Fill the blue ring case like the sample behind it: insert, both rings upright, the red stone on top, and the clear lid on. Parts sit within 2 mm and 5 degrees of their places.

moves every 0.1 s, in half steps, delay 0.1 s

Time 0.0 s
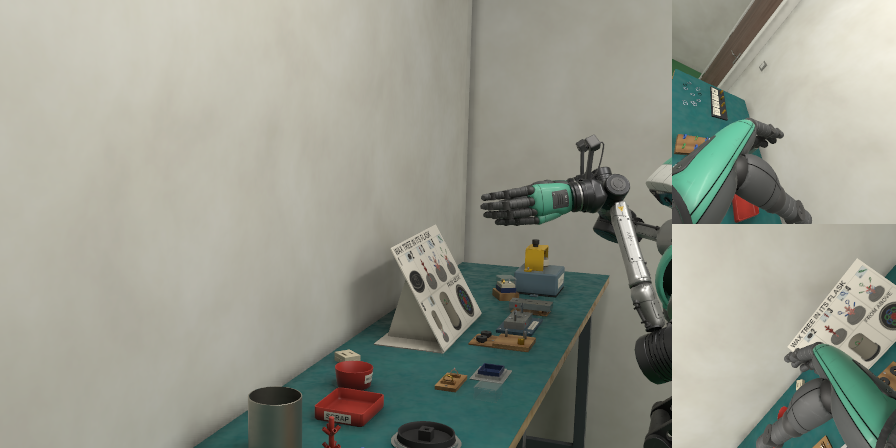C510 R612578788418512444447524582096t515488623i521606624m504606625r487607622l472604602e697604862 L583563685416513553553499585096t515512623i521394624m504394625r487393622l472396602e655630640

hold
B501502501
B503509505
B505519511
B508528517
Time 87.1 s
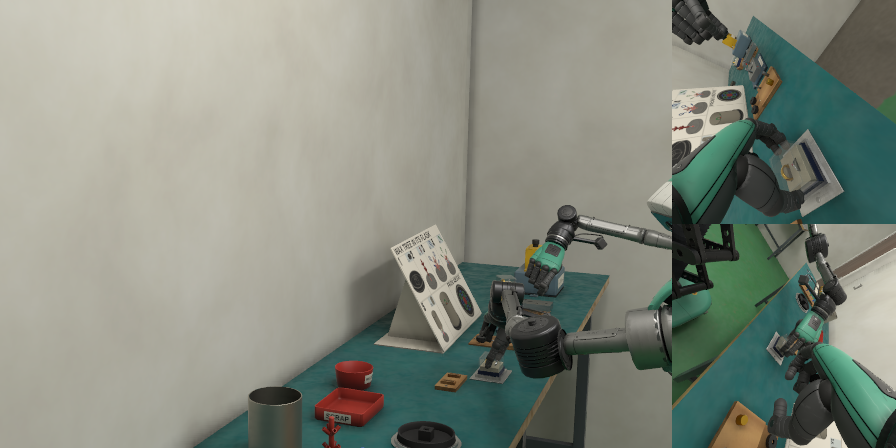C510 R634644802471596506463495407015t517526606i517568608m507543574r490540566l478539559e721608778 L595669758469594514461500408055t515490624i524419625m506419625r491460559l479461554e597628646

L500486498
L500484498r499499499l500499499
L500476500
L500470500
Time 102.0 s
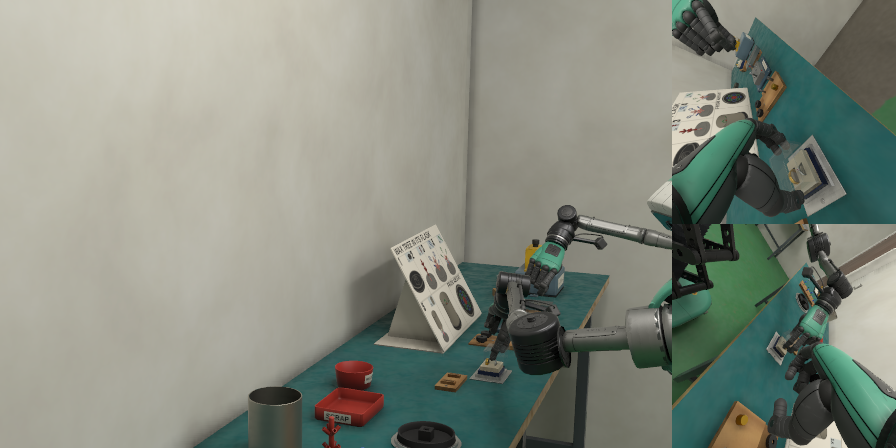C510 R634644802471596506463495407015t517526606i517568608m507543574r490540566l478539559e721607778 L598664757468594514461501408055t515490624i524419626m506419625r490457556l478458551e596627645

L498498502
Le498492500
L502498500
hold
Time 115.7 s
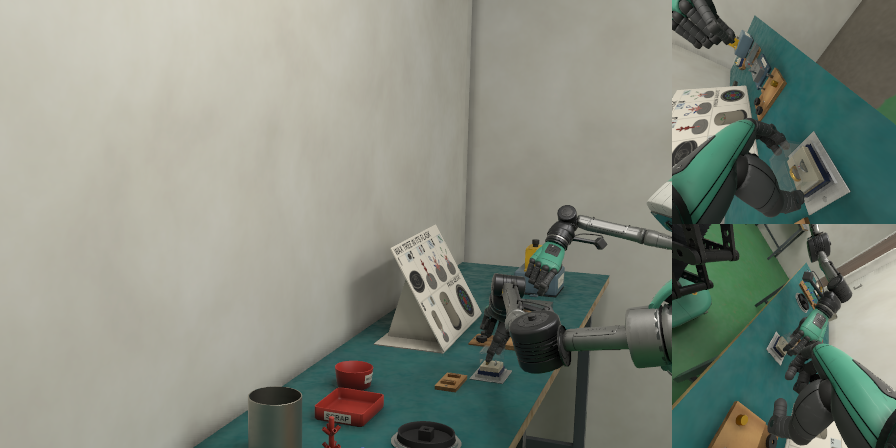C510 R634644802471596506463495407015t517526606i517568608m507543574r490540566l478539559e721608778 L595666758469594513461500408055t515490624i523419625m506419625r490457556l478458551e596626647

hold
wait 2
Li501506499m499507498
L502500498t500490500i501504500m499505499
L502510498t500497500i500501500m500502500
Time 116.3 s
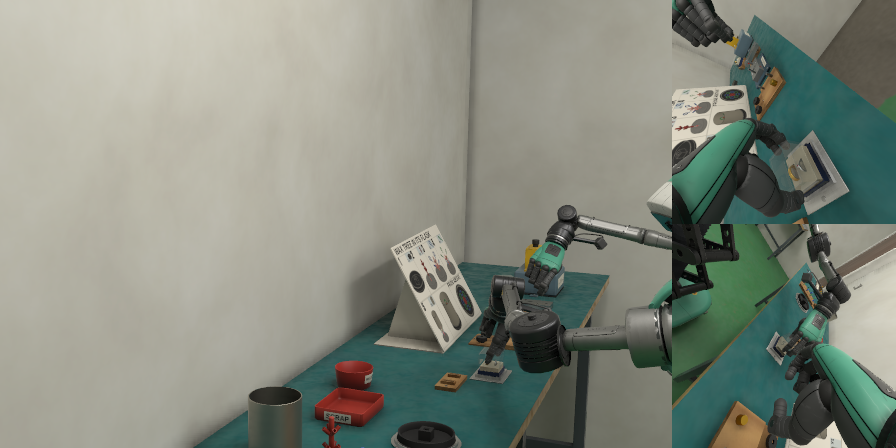C510 R634644802471596506463495407015t517526606i517568608m507543574r490540566l478539559e721608778 L595667758469594513461500408055t515490624i524419625m506419625r490457556l478458551e596626646

L500520498t500501500i499499500m501499500
L500516500i499499500m500499500
Lt500502500i499498500m500498500
Lt500502500i500497500m500498500
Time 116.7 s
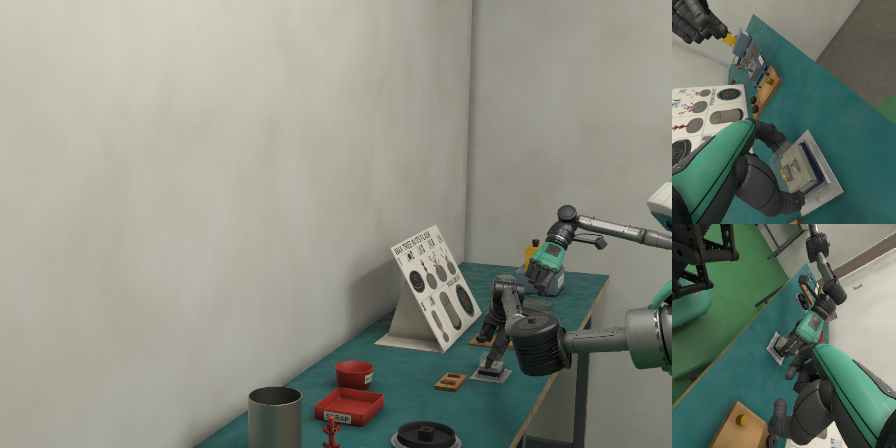C510 R634644802471596506463495407015t517526606i517568608m507543574r490540566l478539559e721608778 L595670758469594513461500408059t515492624i523418625m506418625r490457556l478458551e596628646

Lt500505500i500494500m500494500r500501501l500501501
Lt500506500i500492500m500492500r500503503l500500503
Li500494500r500502506l501502505
L500498500t500502500l500501503
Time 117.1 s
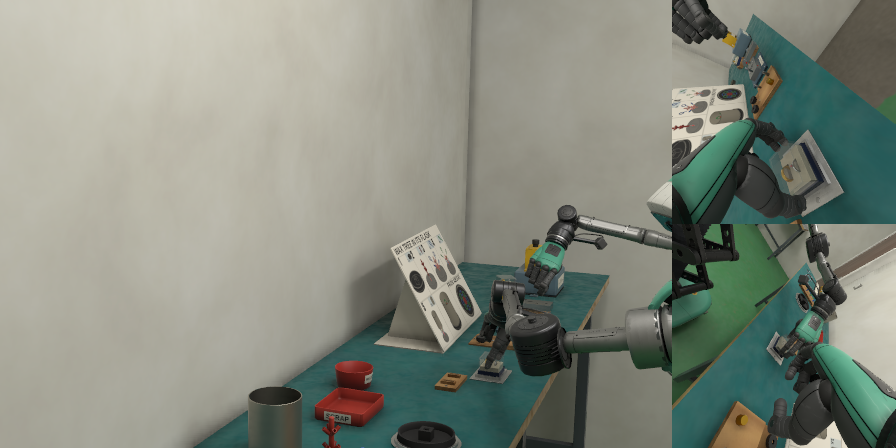C510 R634644802471596506463495407015t517526606i517568608m507543574r490540566l478539559e721608778 L595669758469594513461500408071t515497624i523410626m506411626r490460558l478459553e596628646

L500488500r500500503l501502504
L500474500r500500502
L500460500r500500502l501501503
L500452498r500500502l500500502
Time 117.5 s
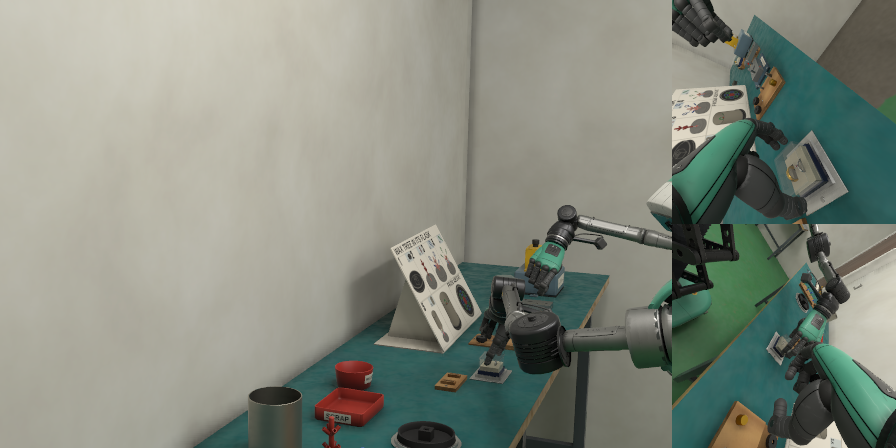C510 R634644802471596506463495407015t517526606i517568608m507543574r490540566l478539559e721608778 L595666758469594513462500408074t515498624i523409626m506409625r490460563l479461558e596627646

L500452500r500500502
L500460500r500500502
L500476500
L500490498
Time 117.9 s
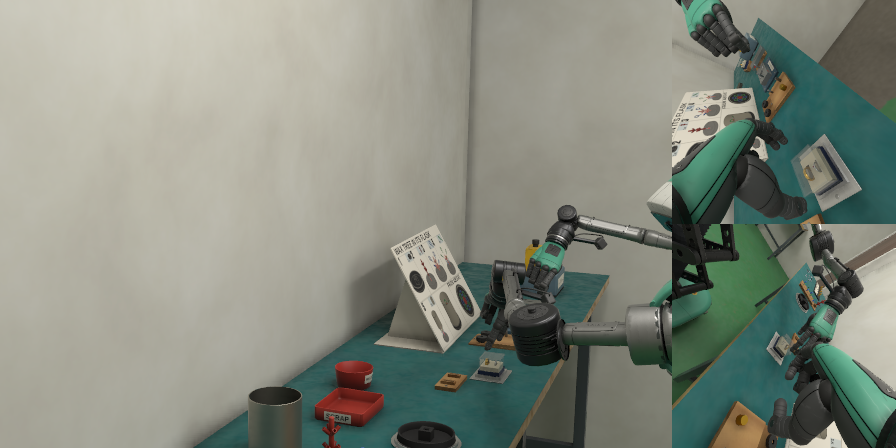C510 R634644802471596506463495407015t517526606i517568608m507543574r490540566l478539559e721608778 L595657758469594513461500408074t515498624i523409626m506409625r490460565l478461559e596623647

hold
hold
L500516500t500499500i500501500m500501500
L500534500t500495500i500502500m500502500
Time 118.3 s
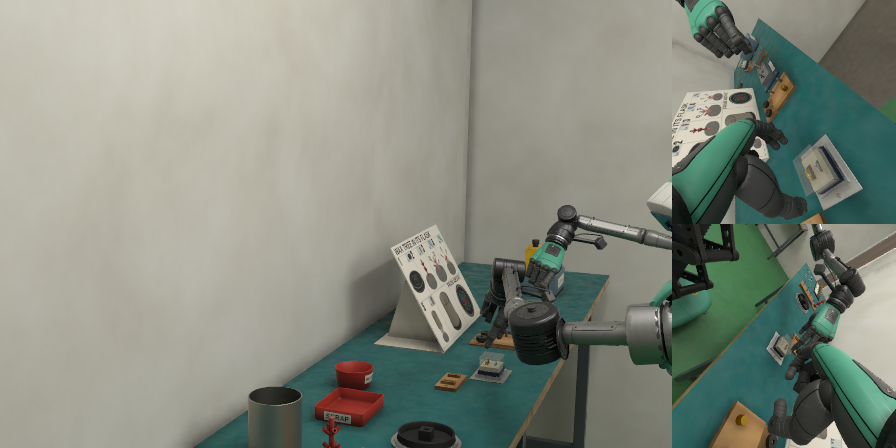C510 R634644802471596506463495407015t517526606i517568608m507543574r490540566l478539559e721608778 L595658758469594513461500408074t515498624i523409626m506409625r490460566l479461559e596623647

L500544498t500499500i500501500m500501500
L500542498
L500540498500502500500
L500534500
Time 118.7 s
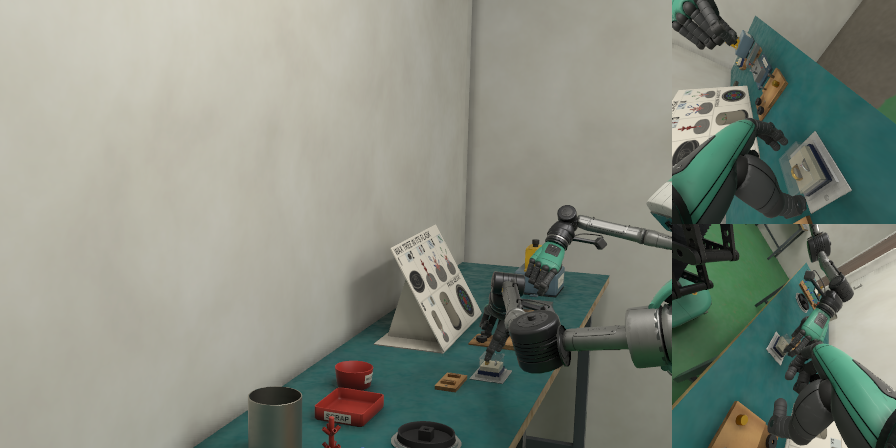C510 R634644802471596506463495407015t517526606i517568608m507543574r490540566l478539559e721608778 L595667757469594513461500408071t515496624i523410626m506410625r490460566l479461559e596627646

L500520500
L502508500
hold
hold
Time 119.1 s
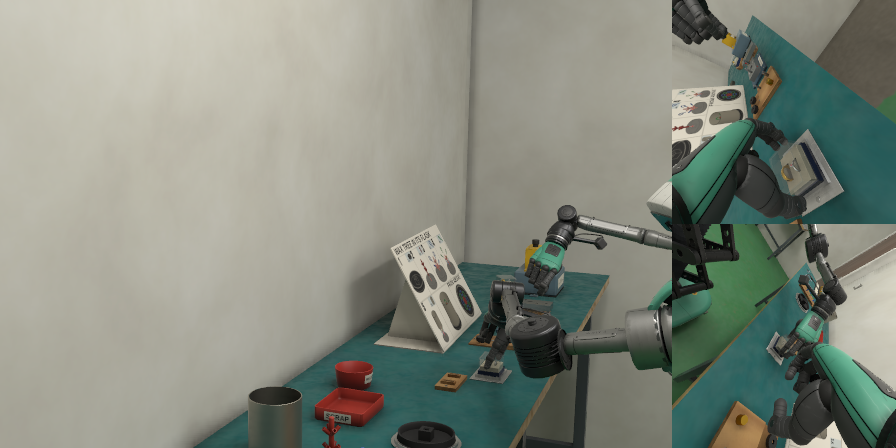C510 R634644802471596506463495407015t517526606i517568608m507543574r490540566l478539559e721608778 L595670758469594513461500408071t515497624i523410626m506410625r490460566l479461559e597629646

Lt500497500i500502500m500503500
Lt500495500i500504500m500505500
Li500504500m500505500
Lt500495500i500504500m500505500
Lt500496500i500504500m500505500
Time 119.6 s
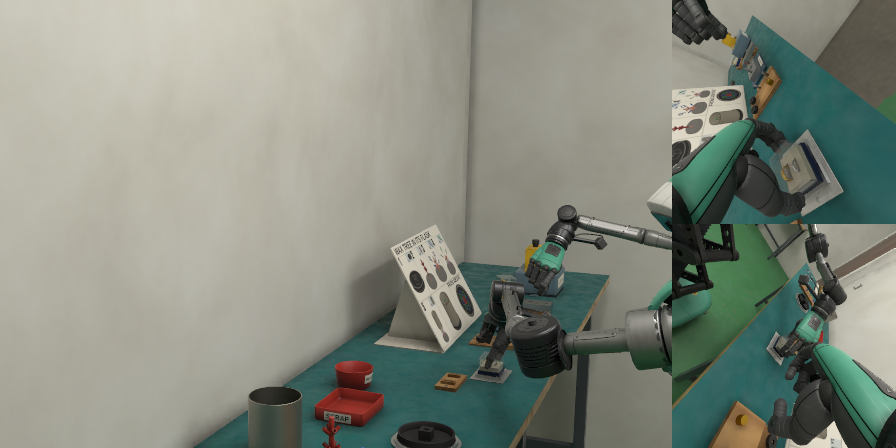C510 R634644802471596506463495407015t517526606i517568608m507543574r490540566l478539559e721608778 L595670758469594513461500408063t515492624i523414625m506415626r490460566l479461559e597629646

Lt500496500i500505500m500505500
Lt500501500i500505500m500501500
Li500505500
Lt500496500i500501500m500502499
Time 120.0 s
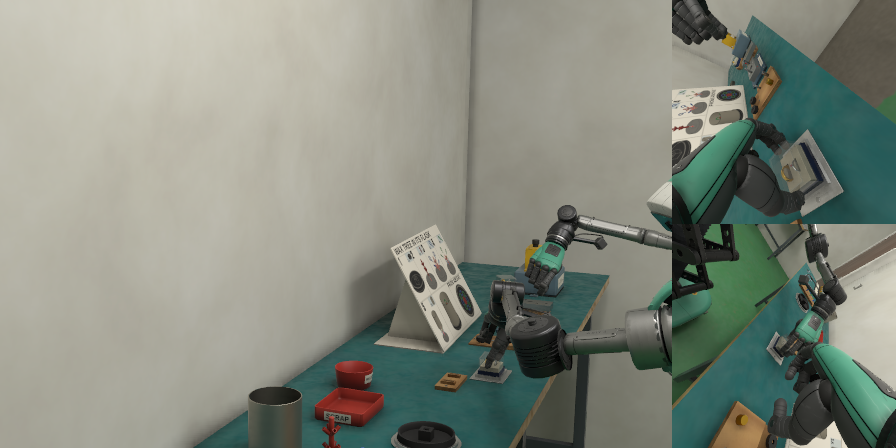C510 R634644802471596506463495407015t517526606i517568608m507543574r490540566l478539559e721608778 L595669758469594513461500408058t515491624i523418626m506418626r490460566l479461559e597629646

Lt500490500i500501500m500505499r500499498l500500498
Lt501486499i500503500m500506499r500500497l501500497
Li500505499r500500497
Li500506499m500507499r500500497l501499497
Lr500500497
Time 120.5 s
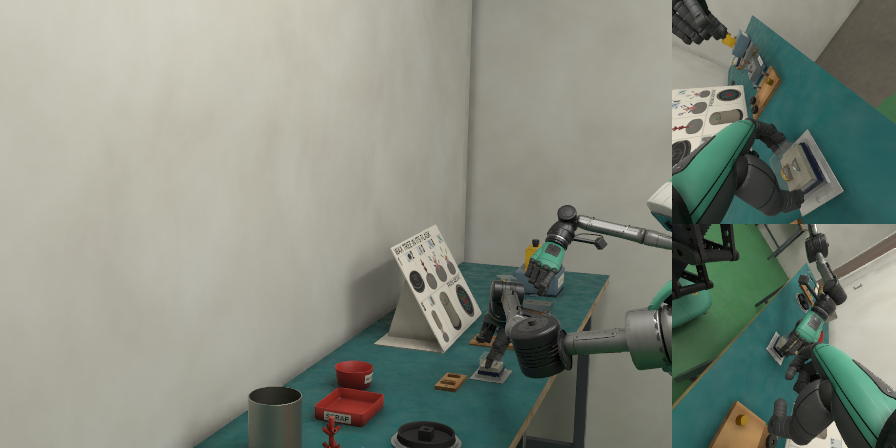C510 R634644802471596506463495407015t517526606i517568608m507543574r490540566l478539559e721608778 L595670758469594513461500408056t515489624i524418626m506418625r490460563l479461557e597629646

Lr500500497l500500498
Lr500500497l500500498
hold
Lr500499497l500499498
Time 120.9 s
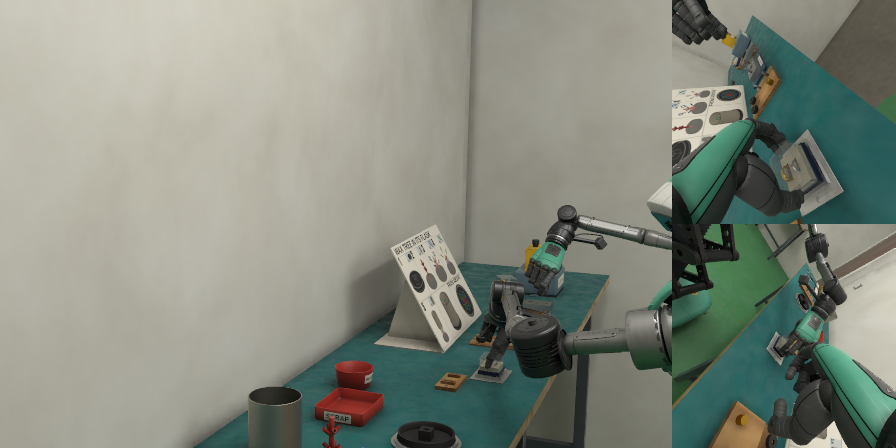C510 R634644802471596506463495407015t517526606i517568608m507543574r490540566l478539559e721608778 L595669758469594513461500408055t515489624i524419625m507419625r490460559l479460554e597629646

L500494500
L500488500e496488498
L500484500r500499499l500499499
L500484498
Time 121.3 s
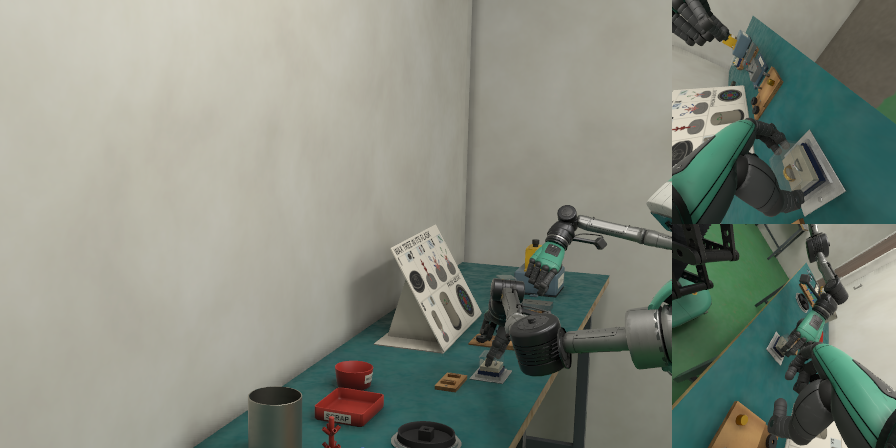C510 R634644802471596506463495407015t517526606i517568608m507543574r490540566l478539559e721608778 L595668758469594513461500408055t515489624i524419625m507419625r490459557l478459552e596628646

L500478498
L500472500r499499499
L500466500
L502464500
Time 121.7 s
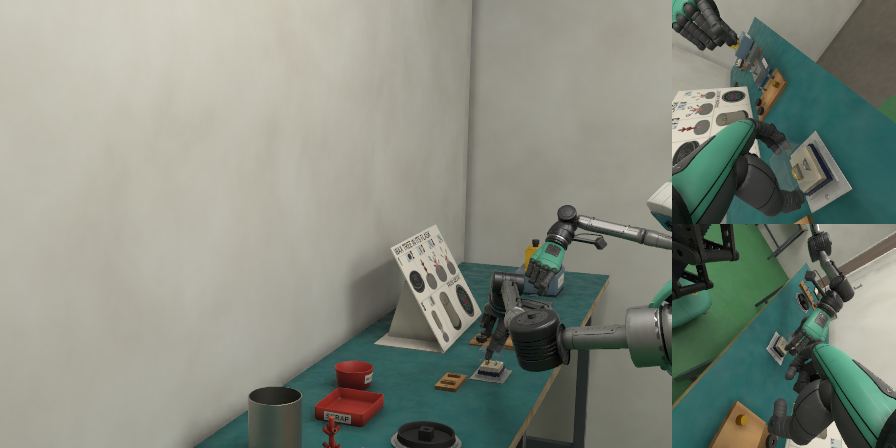C510 R634644802471596506463495407015t517526606i517568608m507543574r490540566l478539559e721608778 L595663757469594513461500408055t515489624i524419625m507419625r490458556l478458551e596625646

L500474500
hold
hold
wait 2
L506510498
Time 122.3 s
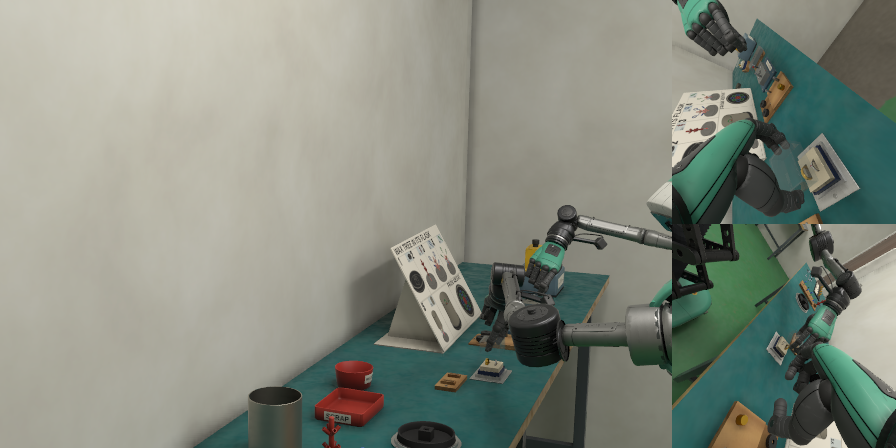C510 R634644802471596506463495407015t517526606i517568608m507543574r490540566l478539559e721608778 L595659758469594513461500408055t515489624i524419625m507419625r490458556l478458551e596623647

L510520497502498502500
L508524497
L504520498
L502514498
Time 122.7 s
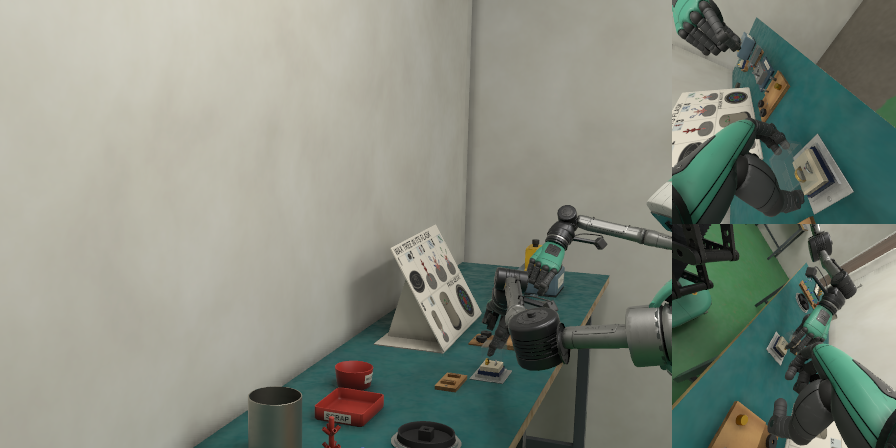C510 R634644802471596506463495407015t517526606i517568608m507543574r490540566l478539559e721608778 L597663757468594514461500408055t515489624i524419625m507419625r490458556l478458551e595625646

hold
hold
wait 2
L502498498
L504496498
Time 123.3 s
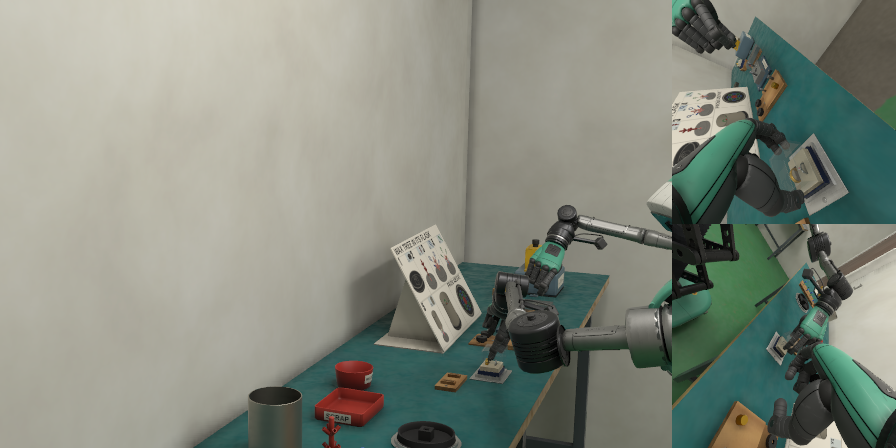C510 R634644802471596506463495407015t517526606i517568608m507543574r490540566l478539559e721608778 L597664757468594514462500408055t515489624i524419625m507419625r490458556l478458551e596626646

L504496496
L504498496
hold
L502500498
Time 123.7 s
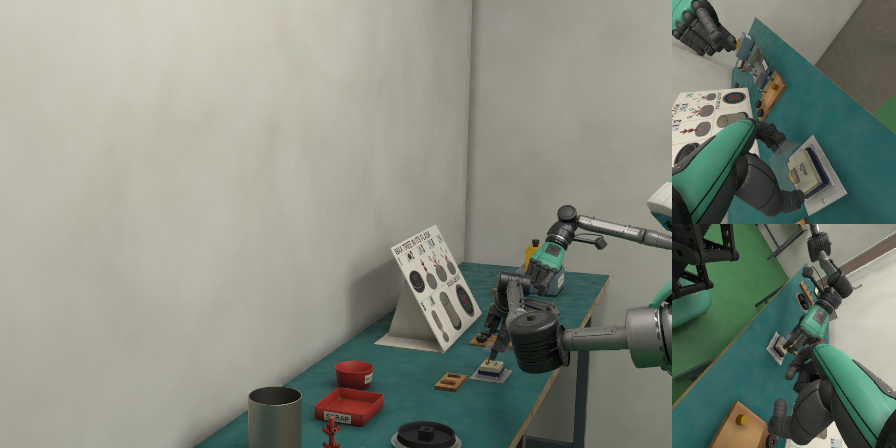C510 R634644802471596506463495407015t517526606i517568608m507543574r490540566l478539559e721608778 L598664757468594514461500408055t515489624i524419625m507419625r490458556l478458551e595626645

hold
hold
Lt502488499i499505500r500499500
hold
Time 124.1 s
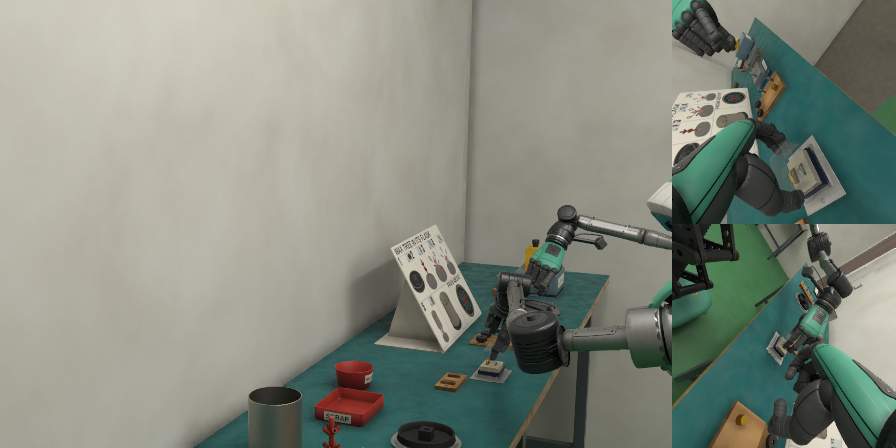C510 R634644802471596506463495407015t517526606i517568608m507543574r490540566l478539559e721608778 L598664756468594514461500408055t516489624i524419625m507419625r490458556l478458551e595626645

hold
hold
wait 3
L502500500t499488499
hold
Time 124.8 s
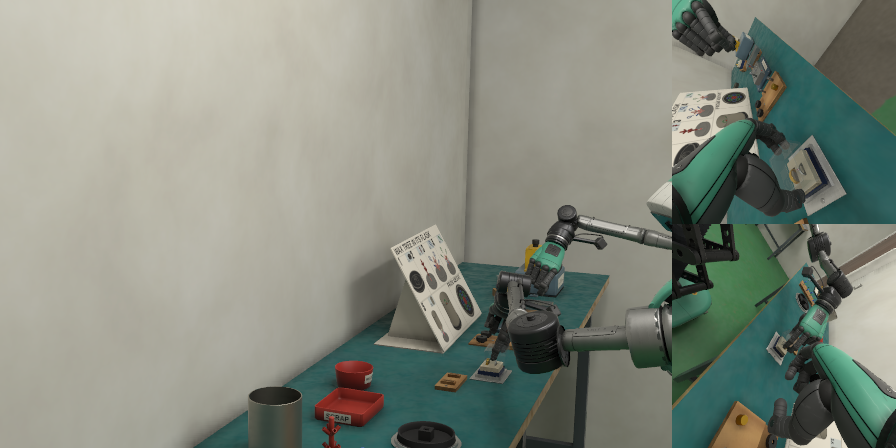C510 R634644802471596506463495407015t517526606i517568608m507543574r490540566l478539559e721608778 L598664756468594514462500408055t517489624i523418625m507419625r490457556l478458551e595626645

hold
hold
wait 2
L496492500
L490486503
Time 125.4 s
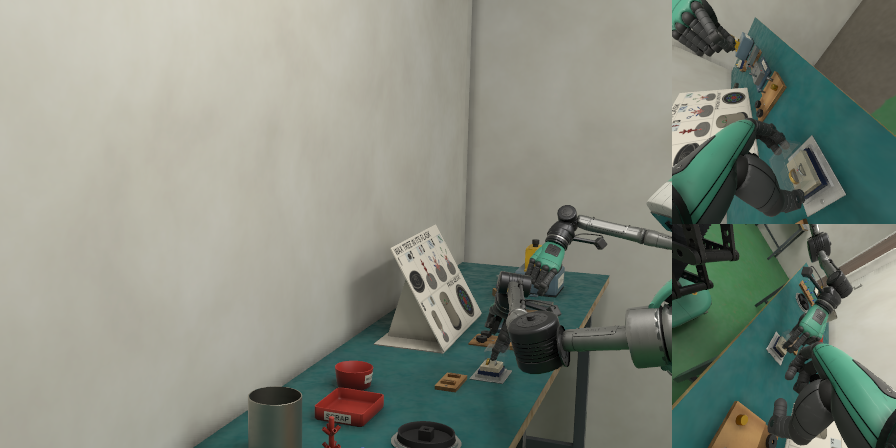C510 R634644802471596506463495407015t517526606i517568608m507543574r490540566l478539559e721608778 L598664757468594514461500408055t516489624i523418625m507419625r490457556l478458551e595626645

L475488510
L463496516
L465506516
L473512512
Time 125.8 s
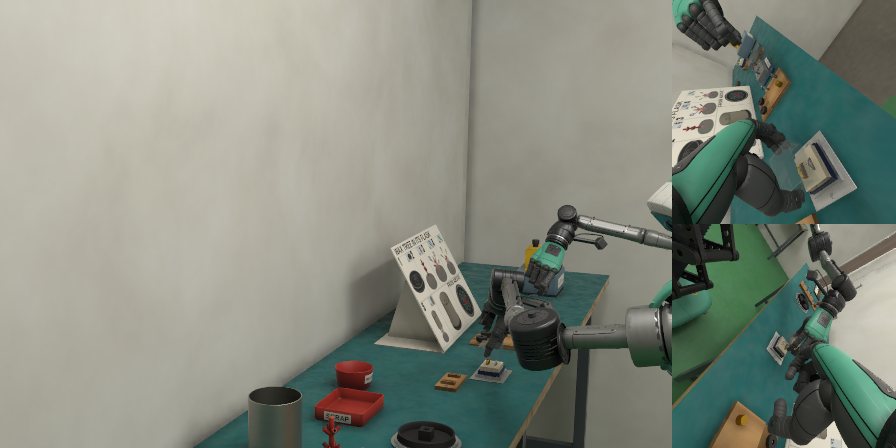C510 R634644802471596506463495407015t517526606i517568608m507543574r490540566l478539559e721608778 L592663759468594514461500408055t516489624i523418625m507419625r490457556l478458551e597625648

hold
hold
hold
hold
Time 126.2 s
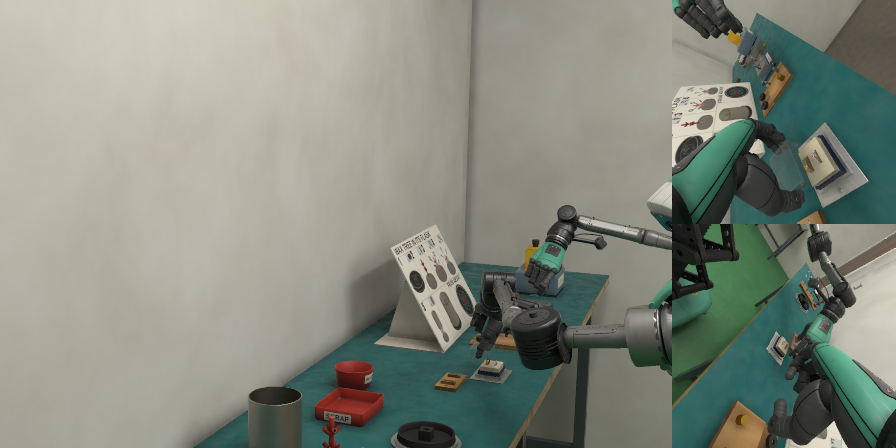C510 R634644802471596506463495407015t517526606i517568608m507543574r490540566l478539559e721608778 L590664760468594514461500408055t516489624i523418625m507419625r490457556l478458551e597625649

hold
L496500502
L494500504
L494498502
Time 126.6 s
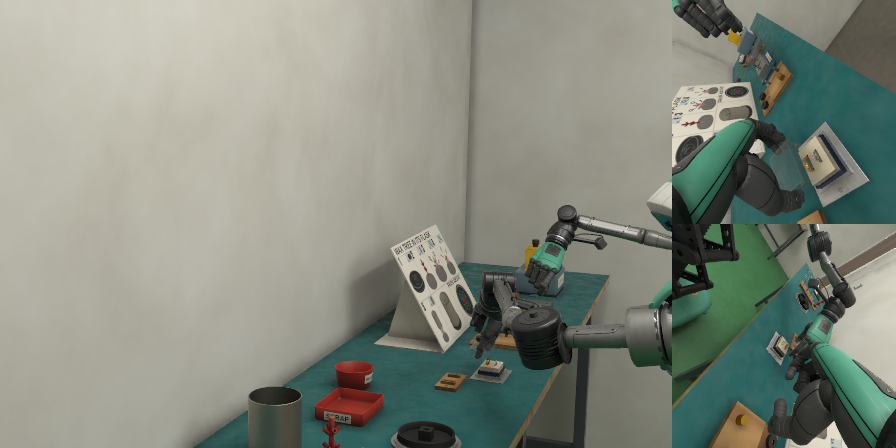C510 R634644802471596506463495407015t517526606i517568608m507543574r490540566l478539559e721608778 L589664760468594514462500408055t516489624i523418625m507419625r490457556l478458551e597625649

L496498502t499488499i500506500
hold
hold
hold
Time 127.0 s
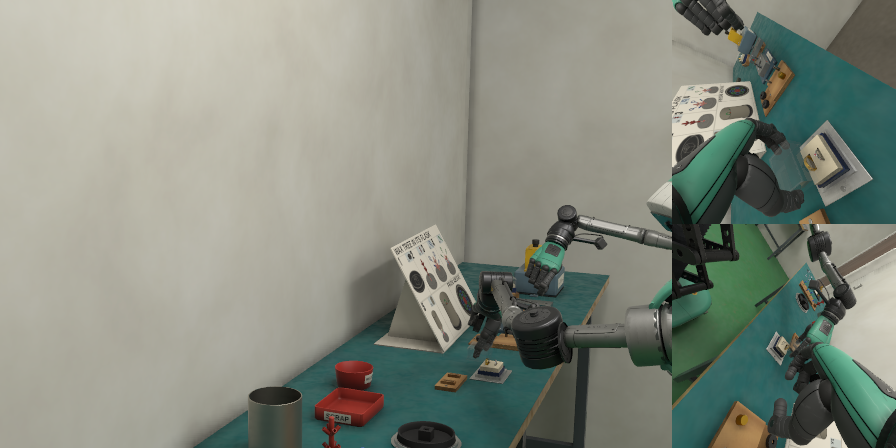C510 R634644802471596506463495407015t517526606i517568608m507543574r490540566l478539559e721608778 L589664761468594514462500408055t515489624i524418626m507419625r490457556l478458551e598625649

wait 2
L504494496
L510488495
L523488489498502500500
L535494484498502498500e491496485
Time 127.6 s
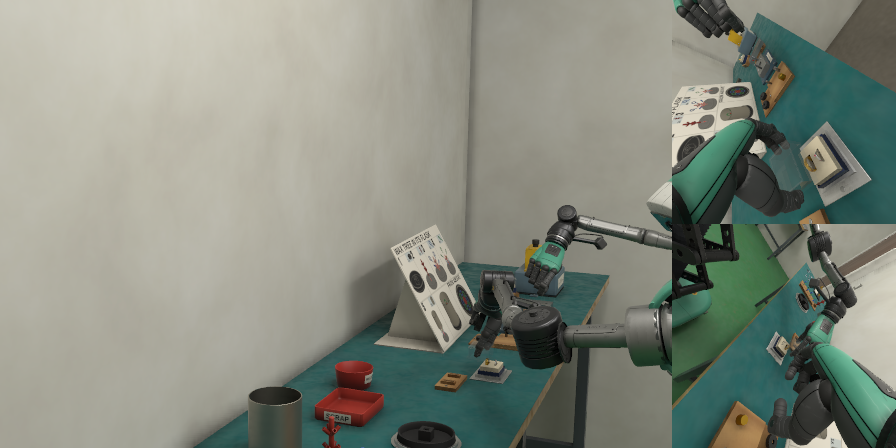C510 R634644802471596506463495407015t517526606i517568608m507543574r490540566l478539559e721608778 L589663760468594514461500408055t515489624i524419626m507419625r490457556l478458551e597625649

L531506486
L519514491500500498500
L508514497
L502506498
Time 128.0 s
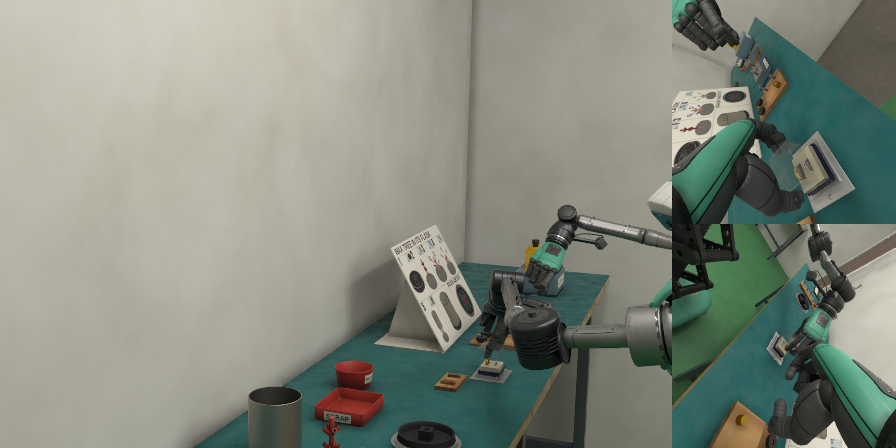C510 R634644802471596506463495407015t517526606i517568608m507543574r490540566l478539559e721607778 L595664758469594513461500408055t515489624i524419626m507419625r490457556l478458551e596625647

hold
hold
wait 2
L500504500
L500508500
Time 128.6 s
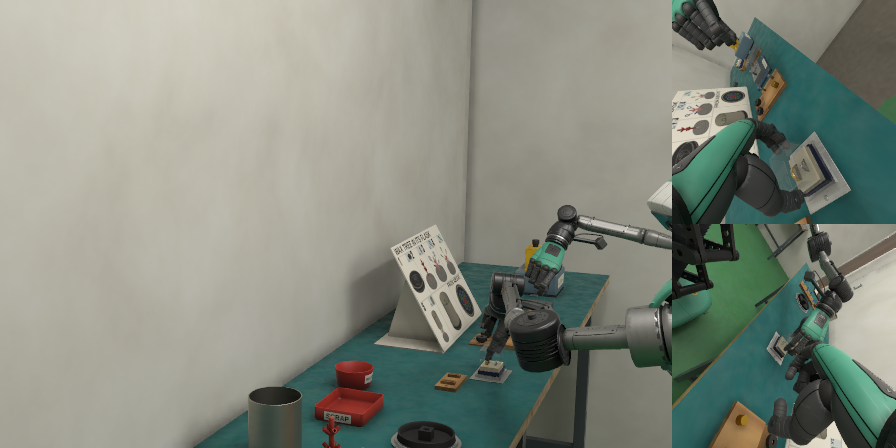C510 R634644802471596506463495407015t517526606i517568608m507543574r490540566l478539559e721608778 L595665757469594513461500408055t515489624i524419626m507419625r490457556l478458551e596626646

L500510500
L500508500
Lt501488499
hold
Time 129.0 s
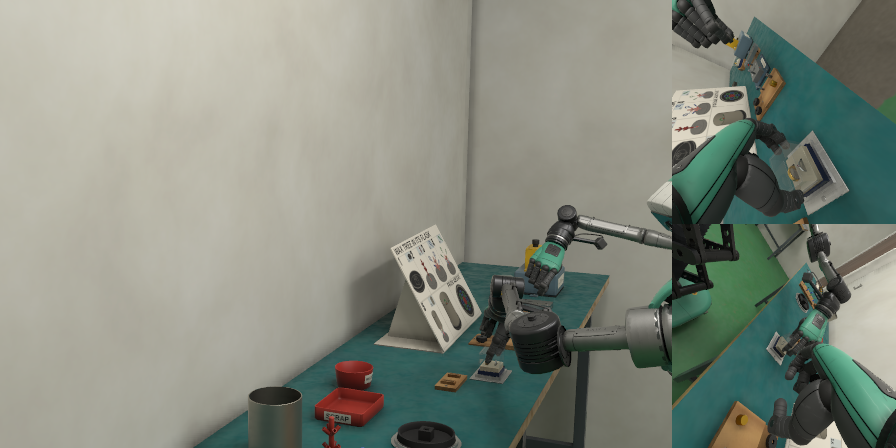C510 R634644802471596506463495407015t517526606i517568608m507543574r490540566l478539559e721608778 L595667758469594513461500408055t515489624i524419626m507419625r490457556l478458551e596627646

hold
L502508498t500494500i500503500m500503500
L502518498t499500500i500501500m500500501
L500516498t500501500i500499500m500499500
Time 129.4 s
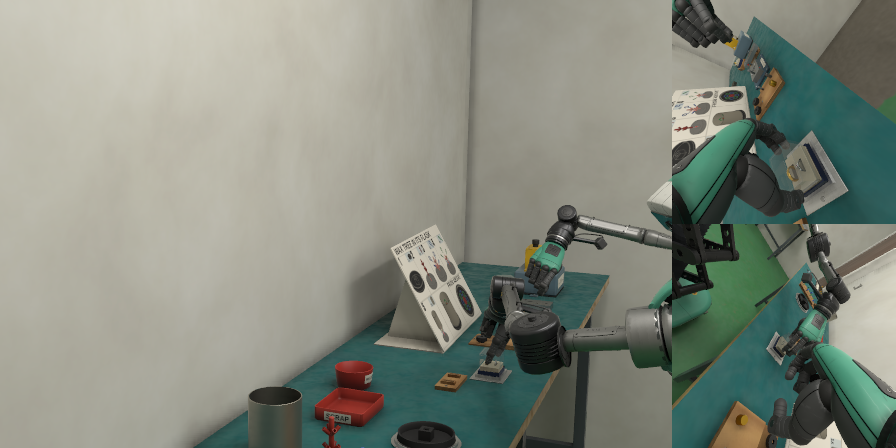C510 R634644802471596506463495407015t517526606i517568608m507543574r490540566l478539559e721607778 L595667758469594513461500408056t515489624i524418626m507418626r490457556l478458551e596627646

L500506500500500498500t500501500i500498500m500499500
L500498500t500502500i500497500m500498499
Lt500503500i500497500m500497500
Lt500507500i500492500m500492500r500502503l501502502
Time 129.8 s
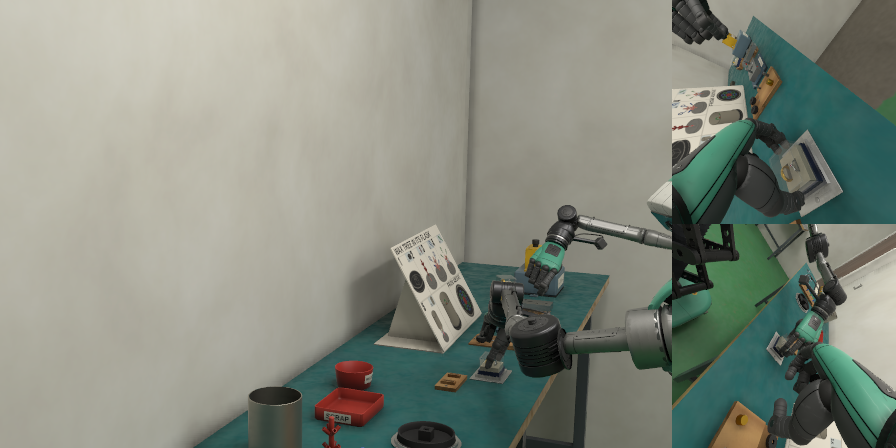C510 R634644802471596506463495407015t517526606i517568608m507543574r490540566l478539559e721608778 L596670757470594513461501408060t515491624i524416626m507417626r490457556l478458551e597628646

Lr500503504l501503503
Lr500502506l500502505
Lt500501500r500500504
L500492500r500500503l501500503
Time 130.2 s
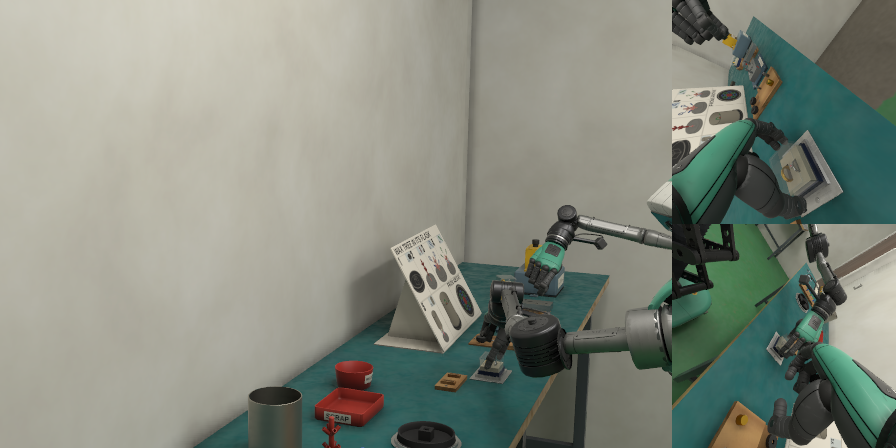C510 R634644802471596506463495407015t517526606i517568608m507543574r490540566l478539559e721608778 L596669757470594513461501408074t515498624i524409626m507409626r490460560l478461555e597628646

L500480500r500500502l501500502
L500466500r500500502
L500456498r500500502l500500502
L500452500r500500502
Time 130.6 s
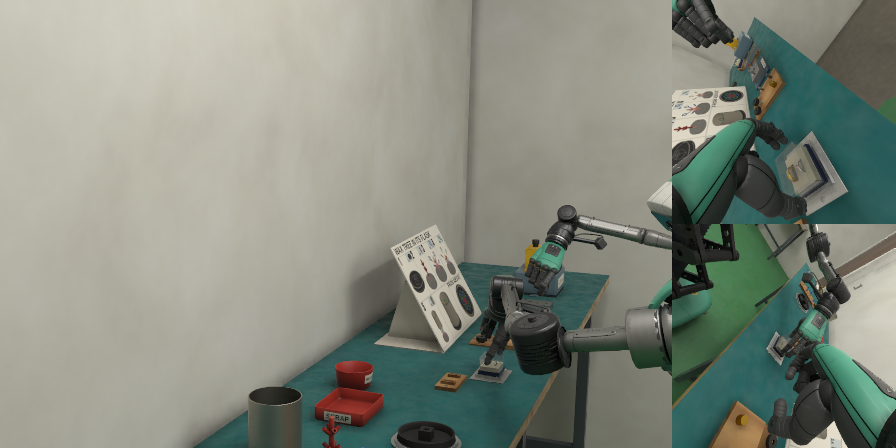C510 R634644802471596506463495407015t517526606i517568608m507543574r490540566l478539559e721608778 L596666757470594513461501408074t515498624i524408626m507409626r490460564l479461558e596627646

L500456500
L500470500
L500484500
hold
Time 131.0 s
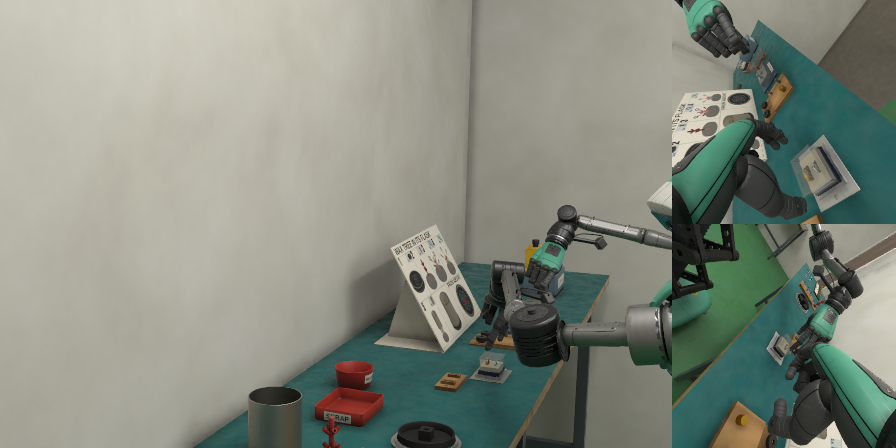C510 R634644802471596506463495407015t517526606i517568608m507543574r490540566l478539559e721608778 L596658757470594513461501408074t515498624i524408626m507409626r490460566l478461559e596623647

hold
hold
L507490484t500506500i500494500m500493500
L514480469t500512499i500488499m500488499e482488473
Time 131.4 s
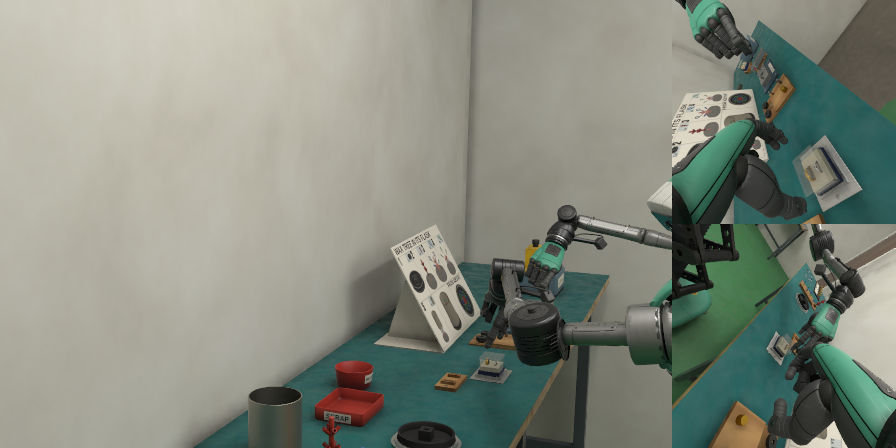C510 R634644802471596506463495407015t517526606i517568608m507543574r490540566l478539559e721608778 L596657757470594513461501408075t515498625i524408626m507409626r490460566l478461559e596623647

L521468453t500511499i500491500m500489500e475486460
L526462446i500494499
L528460444
L525462450
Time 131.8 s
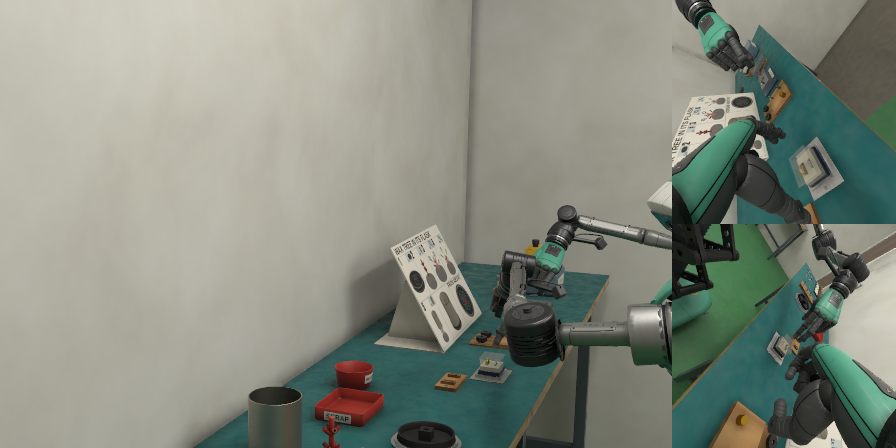C510 R634644802471596506463495407015t517526606i517568608m507543574r490540566l478539559e721608778 L600650748470594514461501408096t515511624i524397625m507396626r490460566l479461559e591621640

L521470459
L516480469498500500500
L509488485
hold
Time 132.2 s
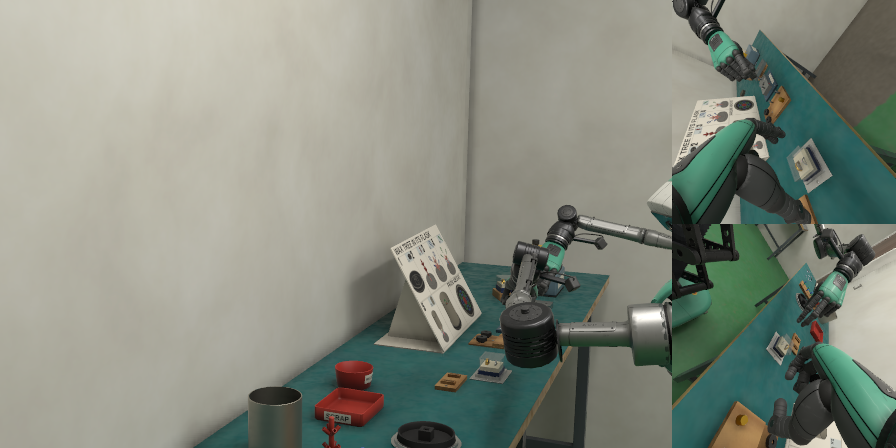C510 R634644802471596506463495407015t517526606i517568608m507543574r490540566l478539559e721608778 L604645740470594514461501408096t515511624i524396625m507396626r490460566l479461559e588619633

L500498500
hold
hold
hold
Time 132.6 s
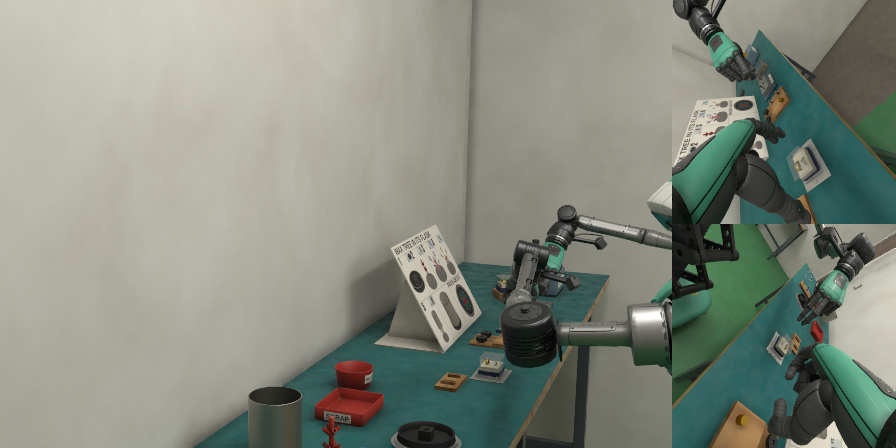C510 R634644802471596506463495407015t517526606i517568608m507543574r490540566l478539559e721608778 L604645740470594513461500408096t515511624i524396625m507396626r490460566l479461559e588619633

hold
hold
hold
hold
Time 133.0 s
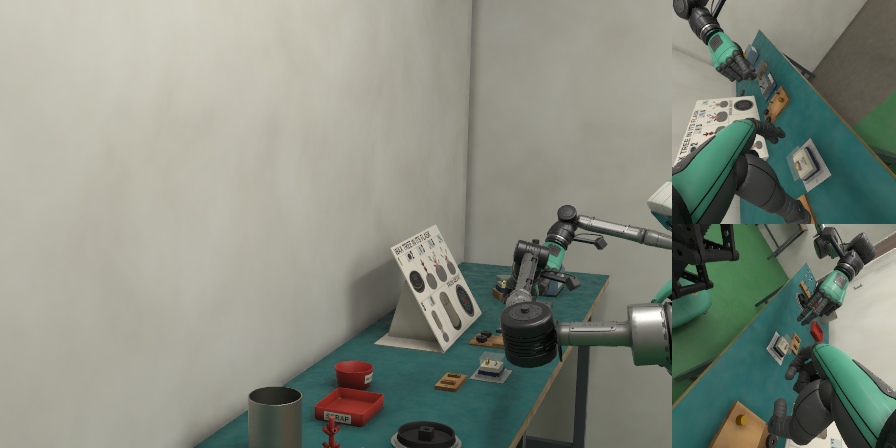C510 R634644802471596506463495407015t517526606i517568608m507543574r490540566l478539559e721608778 L604645740470594513461500408096t515511624i524396625m507396626r490460566l479461559e588619633

done
